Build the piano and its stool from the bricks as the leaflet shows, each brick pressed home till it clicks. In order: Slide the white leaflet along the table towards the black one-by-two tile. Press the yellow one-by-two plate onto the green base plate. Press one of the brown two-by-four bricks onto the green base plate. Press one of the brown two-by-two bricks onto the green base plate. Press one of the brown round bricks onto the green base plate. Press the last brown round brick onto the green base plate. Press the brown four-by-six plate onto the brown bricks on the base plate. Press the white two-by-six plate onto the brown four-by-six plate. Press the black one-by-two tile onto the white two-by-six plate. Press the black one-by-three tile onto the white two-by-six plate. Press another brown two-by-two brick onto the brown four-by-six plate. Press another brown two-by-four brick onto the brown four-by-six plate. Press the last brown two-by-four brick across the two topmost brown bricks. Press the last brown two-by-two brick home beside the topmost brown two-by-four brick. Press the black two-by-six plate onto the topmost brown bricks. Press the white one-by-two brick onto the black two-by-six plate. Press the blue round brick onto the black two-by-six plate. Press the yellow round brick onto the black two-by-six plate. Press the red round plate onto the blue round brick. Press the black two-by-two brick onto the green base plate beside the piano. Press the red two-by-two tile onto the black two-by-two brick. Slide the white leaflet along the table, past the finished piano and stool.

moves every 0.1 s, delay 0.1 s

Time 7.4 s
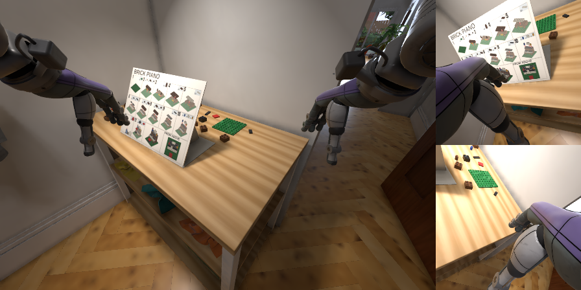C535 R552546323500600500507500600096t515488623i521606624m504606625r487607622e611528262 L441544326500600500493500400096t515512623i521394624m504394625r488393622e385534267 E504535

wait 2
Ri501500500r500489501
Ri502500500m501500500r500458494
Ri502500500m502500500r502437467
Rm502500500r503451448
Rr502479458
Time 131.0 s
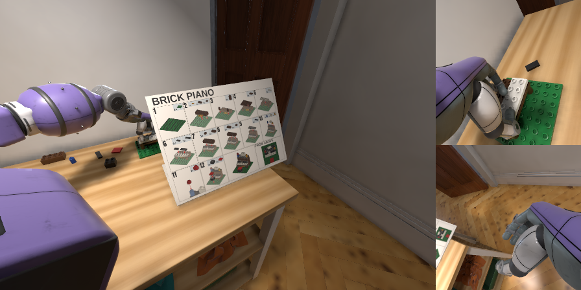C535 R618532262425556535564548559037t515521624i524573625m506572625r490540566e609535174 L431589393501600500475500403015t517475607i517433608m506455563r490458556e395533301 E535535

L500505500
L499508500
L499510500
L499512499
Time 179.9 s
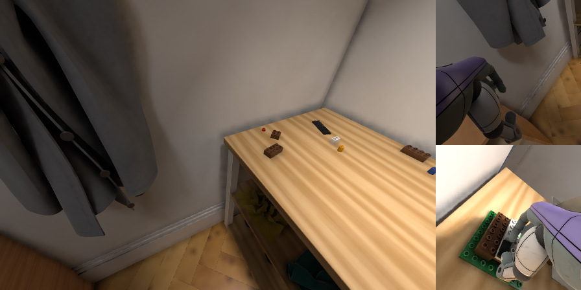C540 R686586275499600500546500411011t518528606i518565608m506544574r490540566e620518249 L387572229500600500500500400023t517480606i517426607m506457574r490460566e421568160 E500540

R500499500t500503500i501494500
Rt500504500i501494500
R501500501t500504500i501494500
Rt500504500i501494499
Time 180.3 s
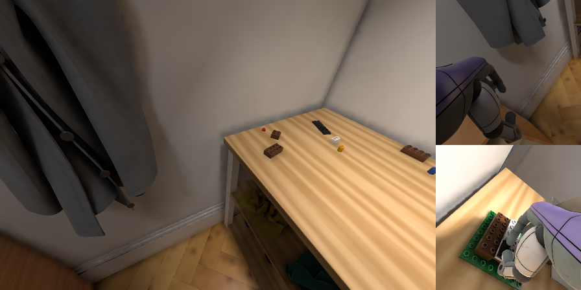C540 R686586275499600500546500411003t518531607i519556609m506544574r490540566e620518249 L387572229500600500500500400023t517480606i517426607m506457574r490460566e421568160 E500540

Rt500504500
R500501500t500504500
R500503500t500504500
R500505500t500504500
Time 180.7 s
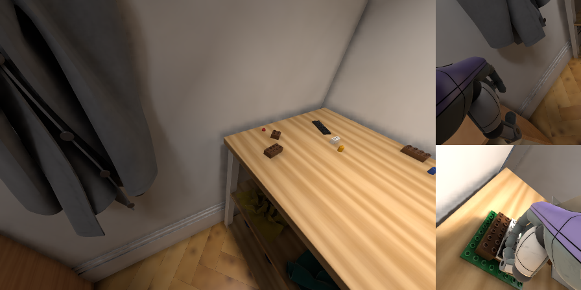C540 R686586275499600500546500411000t518536607i520552608m506544574r490540566e619519250 L387572229500600500500500400023t517480606i517426607m506457574r490460566e421568160 E500540

R500505500t500504500
R500505500t500505499
R500506500t500501498i500498499
R500508500t500503498i500495498m500500498r500500498
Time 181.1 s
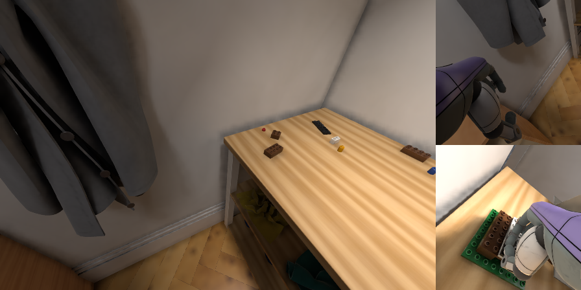C540 R686588275500600500546500411000t517540607i520552608m506544574r490540566e619520251 L387572229500600500500500400023t517480606i517426607m506457574r490460566e421568160 E500540

R500510500t501506497i501493497m500500497r500500497
R499512500m500500497r500500497
R499514501m500500497r500500497
R500516501m500500497r500500497
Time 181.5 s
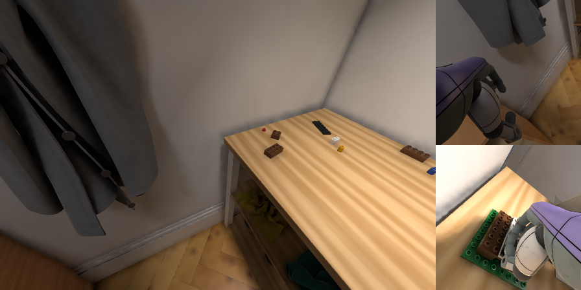C540 R687588276501600500545499411000t518540605i520551605m506544571r490540563e620520251 L387573229500600500500500400023t517480606i517426607m506457574r490460566e422568160 E500540

R502502501500500500500t501506498m500500497r500500497
R501502501500500501500m500500497r500501497
Rm500500497r500501497
Rm500500497
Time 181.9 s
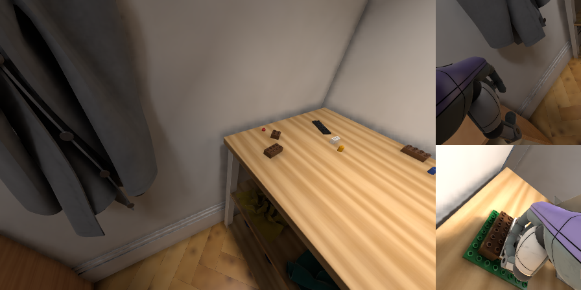C540 R687588276501600500545499411000t517540605i520550606m506544567r490541559e619520251 L387572229500600500500500400023t517480606i517426607m506457574r490460566e421568160 E500540

Rm500500497r500501498
hold
Rm500501498r500501499
R499502500500500501500t501504498i500496498m500501500
R500499500500500500500t500499500i499503500m500500505r500499504
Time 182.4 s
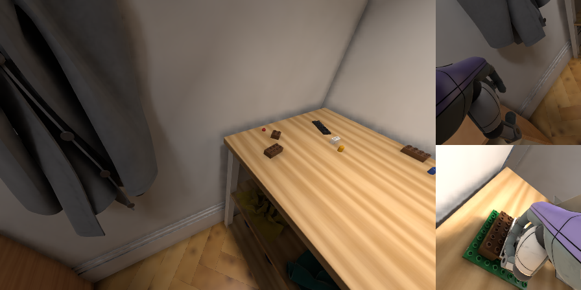C540 R687588276501600500545499411000t517540605i520550606m506544563r490542556e619520251 L387572229500600500500500400023t517480606i517426607m506457574r490460566e421568160 E500540

R498491502t500493501i498510501m500500506r500500507
R496480503499498500500t500492501i498512501m500499505r500500507
R490472506499494500500m500500502r500499505
R484470509500488500500m500500502r500498503e505479473
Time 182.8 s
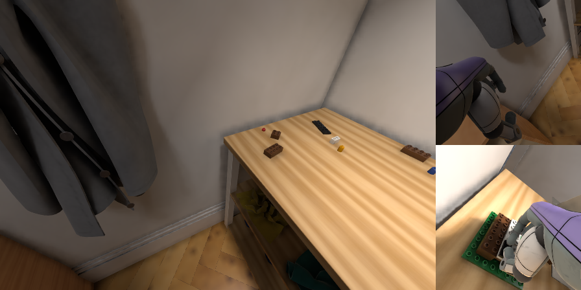C540 R686584276501600499546499411002t517535606i518559607m506544569r490542563e619517250 L387572229500600500500500400023t517480606i517426607m506457574r490460566e421568160 E500540

R480469511500485500500m500500502
R475469514500481500500m500500502e500476473
R468466518500474500500m500500502e497471472
R466466518500471501500m500500502
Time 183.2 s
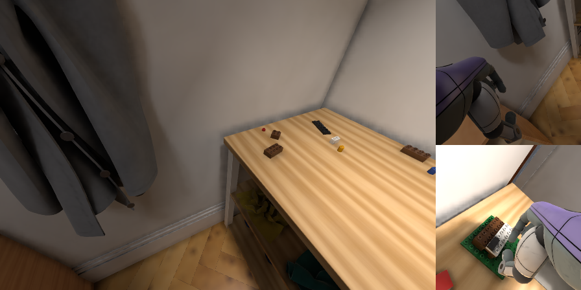C540 R677571281501600499565499424006t517532606i518563608m506544571r490540566e620507238 L387572229500600500500500400023t517480606i517426607m506457574r490460566e421568160 E500540

R467468517500470501500m500500502
R470471516500470501500m500500502
R471472516500471501500
R472472516500471501500
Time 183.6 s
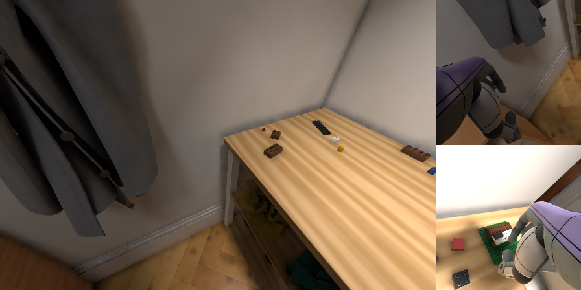C540 R663557289501600500592499461007t517531607i518563608m506544573r490540566e618496227 L387572229500600500500500400023t517480606i517426607m506457574r490460566e421568160 E500540

R472472516500470501500
R472473515500470501500
R472473515500470501500
R471471516500470501500
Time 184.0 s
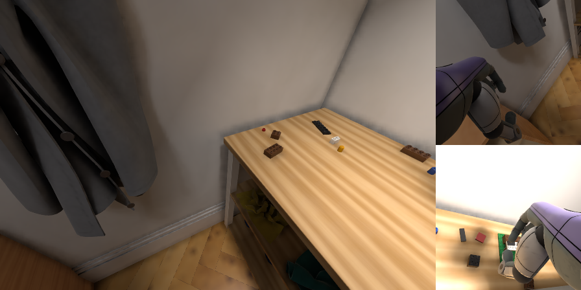C540 R651544296501600500600499505007t517531607i518563608m506544574r490540566e615491219 L387572229500600500500500400023t517480606i517426607m506457574r490460566e421568160 E500540

R470470517500471501500
R468468518500471500500
R467468518500471500500
R468469517500475501500
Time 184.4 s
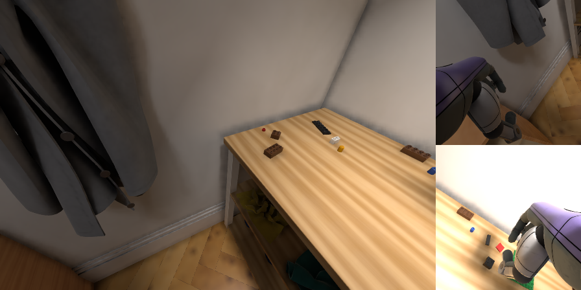C540 R637531303501600500588499548007t517531607i518563608m506544574r490540566e614490215 L387572229500600500500500400023t517480606i517426607m506457574r490460566e421568160 E500540

R471472516500480501500
R477478513500486501500
R483484510500490501500
R490490506501495500500
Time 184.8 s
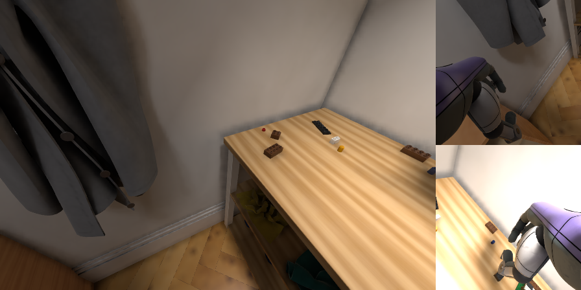C540 R625519310500600500569500573007t517531607i518563608m506544574r490540566e613487218 L387572229500600500500500400023t517480606i517426607m506457574r490460566e421568160 E500540

R496496502501498500500
hold
hold
hold
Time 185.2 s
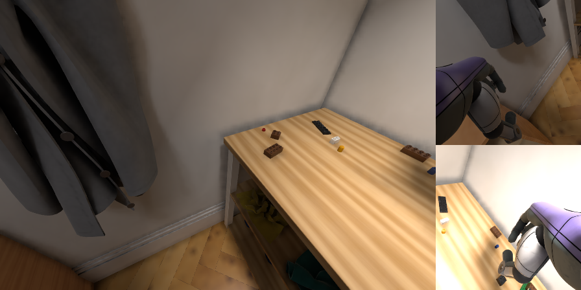C540 R622516311500600500565500576007t517531607i518563608m506544574r490540566e612486219 L387572229500600500500500400023t517480606i517426607m506457574r490460566e421568160 E500540

hold
B500500499
B499499495
B498498489
B497496482
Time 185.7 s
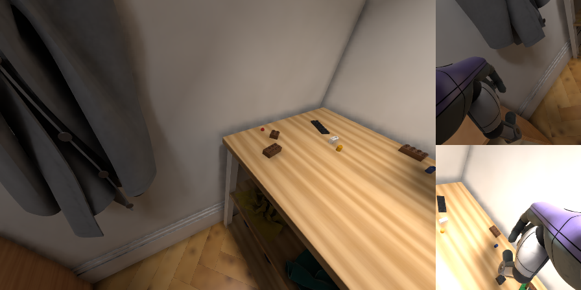C540 R622516311500600500565500576007t517531607i518563608m506544574r490540566e612486220 L387572229500600500500500400023t517480606i517426607m506457574r490460566e421568160 E500540

B497495475
B496494468
B494493462
B493491456
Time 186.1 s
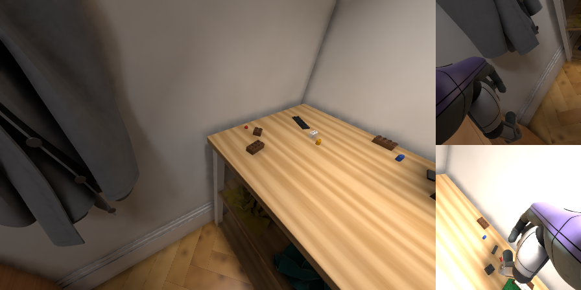C540 R622516311500600500565500576007t517531607i518563608m506544574r490540566e611486221 L387572229500600500500500400023t517480606i517426607m506457574r490460566e421568159 E500540

B492490449
B492489445
B491488439
B490488434
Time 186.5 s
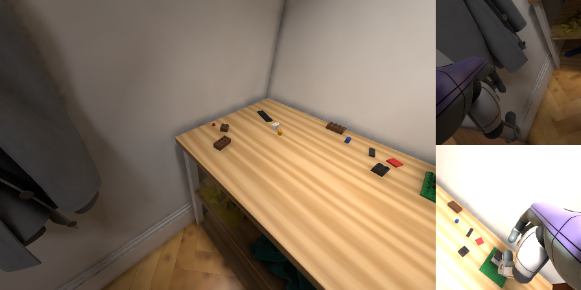C540 R622516311500600501565500576007t517531607i518563608m506544574r490540566e612486219 L387572229500600500500500400023t517480606i517426607m506457574r490460566e421568160 E500540

B489487429
B489486428
B488486425
B487486421
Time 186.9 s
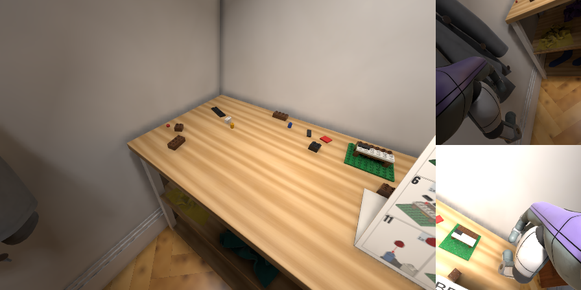C540 R622516311500600501565500576007t517531607i518563608m506544574r490540566e611486223 L387572229500600500500500400023t517480606i517426607m506457574r490460566e422568158 E500540

B487485420
B488484419
B487484416
B487485418
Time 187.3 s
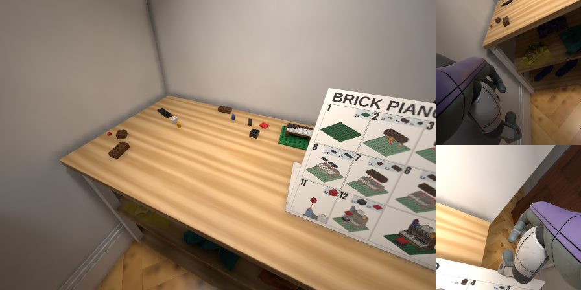C540 R622516311500600501565500576007t517531607i518563608m506544574r490540566e611486223 L387572229500600500500500400023t517480606i517426607m506457574r490460566e421568158 E500540

B487485415
B487485418
B488485421
B488485423
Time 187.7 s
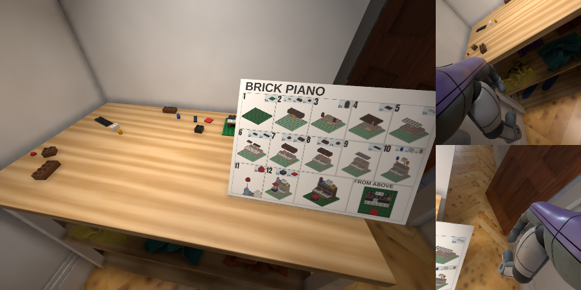C540 R622516311500600501565500576007t517531607i518563608m506544574r490540566e611486223 L387572229500600500500500400023t517480606i517426607m506457574r490460566e421568158 E500540

B488485423
B489486427
B489487431
B490488436
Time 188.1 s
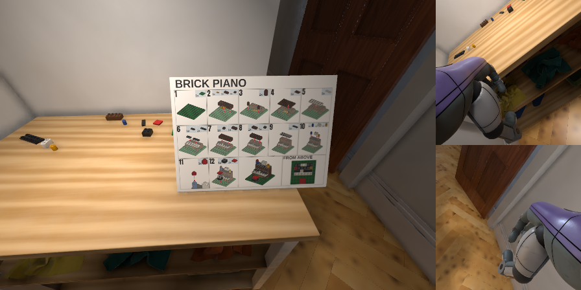C540 R622516311500600501565500576007t517531607i518563608m506544574r490540566e611486222 L387572229500600500500500400023t517480606i517426607m506457574r490460566e421568159 E500540

B491489439
B492490447
B493491451
B494492457
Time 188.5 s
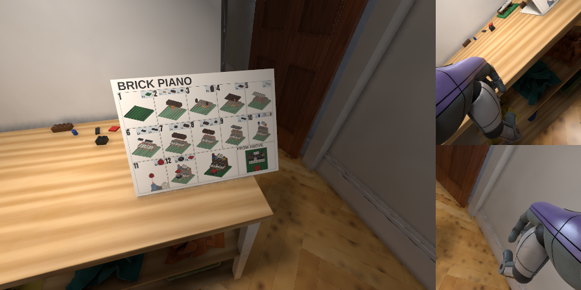C540 R622516311500600501565500576007t517531607i518563608m506544574r490540566e611486221 L387572229500600500500500400023t517480606i517426607m506457574r490460566e421568159 E500540

B494493464
B495494471
B497495476
B498496483
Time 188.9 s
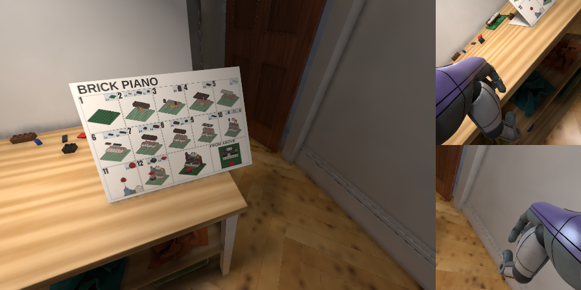C540 R622516311500600501565500576007t517531607i518563608m506544574r490540566e612486220 L387572229500600500500500400023t517480606i517426607m506457574r490460566e421568160 E500540

B499498490
B499500496
B498503496
B497507492
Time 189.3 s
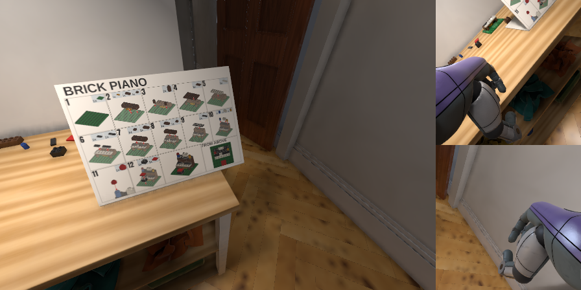C540 R622516311500600501565500576007t517531607i518563608m506544574r490540566e612486219 L387572229500600500500500400023t517480606i517426607m506457574r490460566e421568160 E500540

B495511486
B493515480
B491519475
B489523470
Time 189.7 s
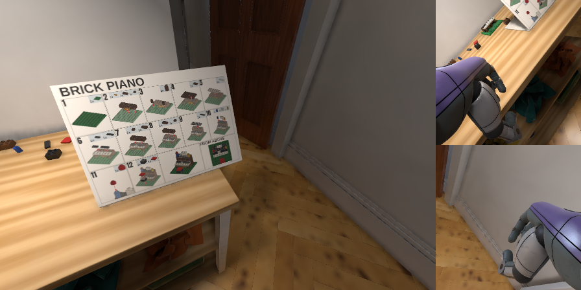C540 R622516311500600500565500576007t517531607i518563608m506544574r490540566e613486221 L387572229500600500500500400023t517480606i517426607m506457574r490460566e423568160 E500540

B488526466
B487528463
B486532459
B484534455
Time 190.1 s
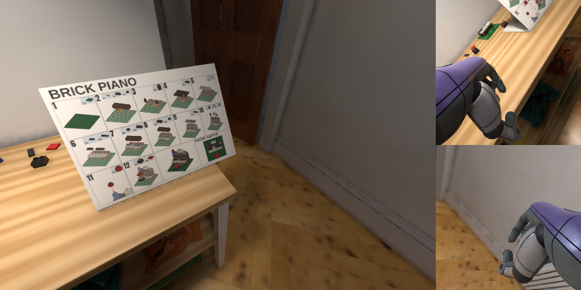C540 R622516311500600501565500576007t517531607i518563608m506544574r490540566e612486219 L387572229500600500500500400023t517480606i517426607m506457574r490460566e421568160 E500540

B484535454
B483537452
B483539450
B483539450
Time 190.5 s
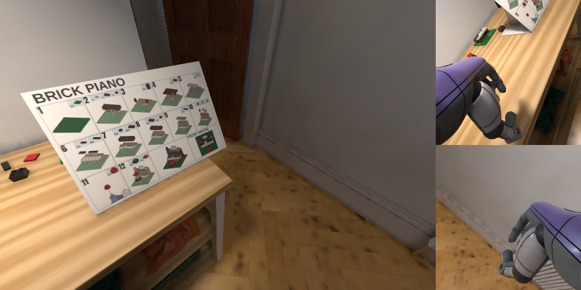C540 R622517311500600501565500576007t517531607i518563608m506544574r490540566e614486222 L387572229500600500500500400023t517480606i517426607m506457574r490460566e424568160 E500540

B483539450
B483538450
B484537452
B484535455
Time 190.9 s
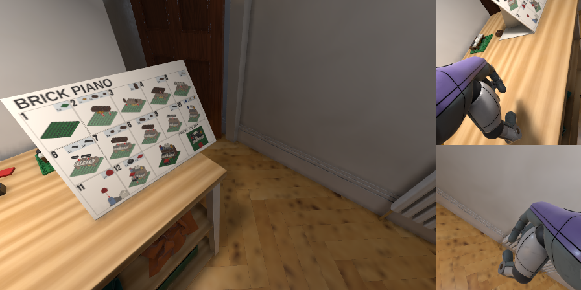C540 R622516311500600501565500576007t517531607i518563608m506544574r490540566e614486222 L387572229500600500500500400023t517480606i517426607m506457574r490460566e424568160 E500540

B485534456
B486531460
B487528463
B489525467
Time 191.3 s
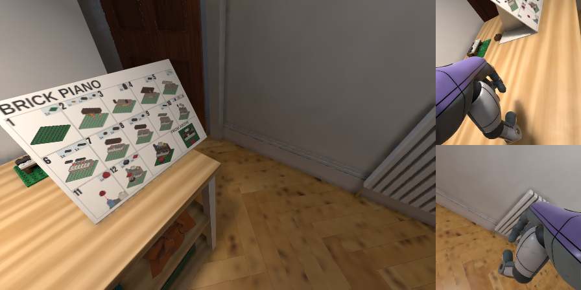C540 R622516311500600501565499576007t517531607i518563608m506544574r490540566e614486221 L387572229500600500500500400023t517480606i517426607m506457574r490460566e423568160 E500540

B490522471
B491518476
B493515481
B495511486
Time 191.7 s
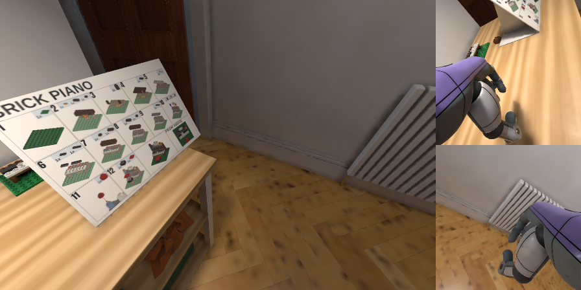C540 R622516311500600501565499576007t517531607i518563608m506544574r490540566e613486220 L387572229500600500500500400023t517480606i517426607m506457574r490460566e423568160 E500540

B497506492
hold
hold
hold
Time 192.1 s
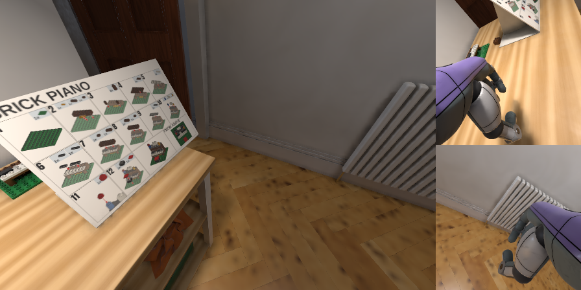C540 R622516311500600501565499576007t517531607i518563608m506544574r490540566e612486219 L387572229500600500500500400023t517480606i517426607m506457574r490460566e421568160 E500540

hold
hold
hold
hold
E509500
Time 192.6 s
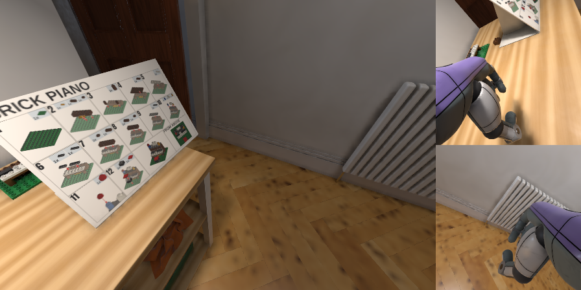C540 R622516311500600500565500576007t517531607i518563608m506544574r490540566e612486219 L387572229500600500500500400023t517480606i517426607m506457574r490460566e421568160 E500540

E531500
E564500
E596500
E623500
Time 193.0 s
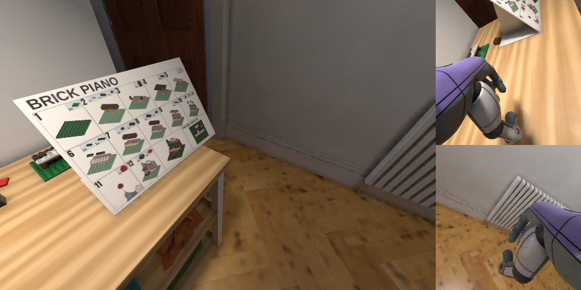C540 R633516291500600500576500565007t517531607i518563608m506544574r490540566e609486201 L388572247500600500484500401023t517480606i517426607m506457574r490460566e411568173 E509540

E638500
E640500
E628500
E603500
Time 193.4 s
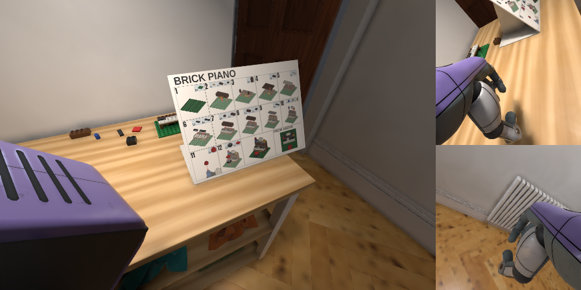C540 R645516207500600500599500512007t517531607i518563608m506544574r490540566e575486146 L415572305500600500433500426023t517480606i517426607m506457574r490460566e394568231 E542540

E568500
hold
hold
hold
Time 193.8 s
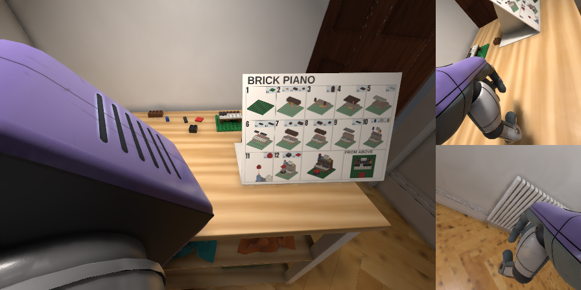C540 R632516166500600500599500483007t517531607i518563608m506544574r490540566e547486127 L441572326500600500414500449023t517480606i517426607m506457574r490460566e399568262 E559540

hold
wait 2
L501500503
L503503516t500495500i500505500
L506506531499501501500
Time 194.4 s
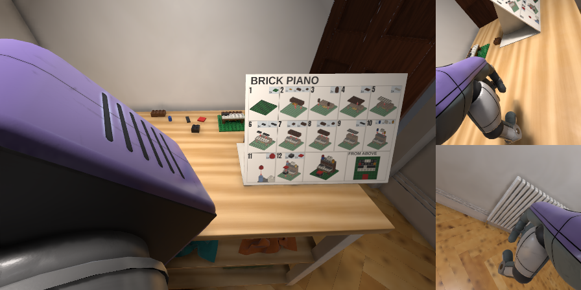C540 R631516165500600500598500482007t517531607i518563608m506544574r490540566e546486127 L442572328500600500413500450023t517480606i517426607m506457574r490460566e399568263 E560540

L510508544499503501500i500505500
L512509551500504500500i500503500
L513510553501504500500t500499500
L513510554501504500500i500500501
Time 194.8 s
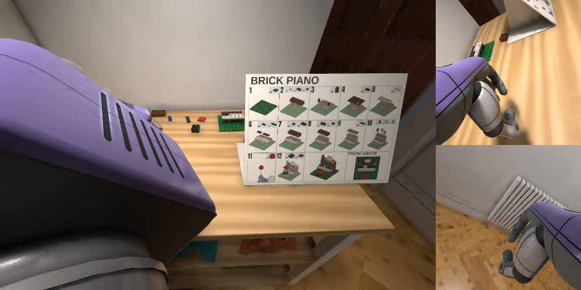C540 R631516165500600500598500482007t517531607i518563608m506544574r490540566e546486127 L446576348500600498411499454015t517475606i517432607m506457574r490460566e399565279 E560540

L514509554501504500500i500503500r500500499
L514509556502504500500t501499500i500501500r500500501
L514509556502505500500i500502499r500499500
L513509554501505500500i500499500r500500501
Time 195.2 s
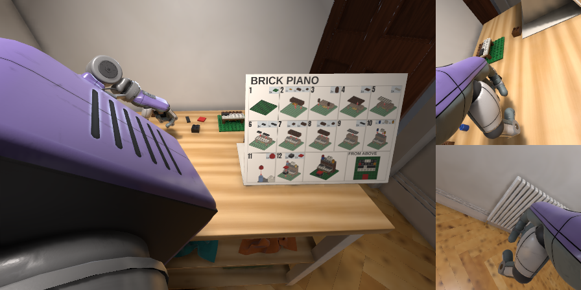C540 R631516165500600500598500482007t517531607i518563608m506544574r490540566e546486127 L452580369500600499409499459013t517474606i517434608m506457574r490460566e403560300 E560540

L514509556501505500500
L514510555501504500500
L514510555501504500500
L513509551502503500500
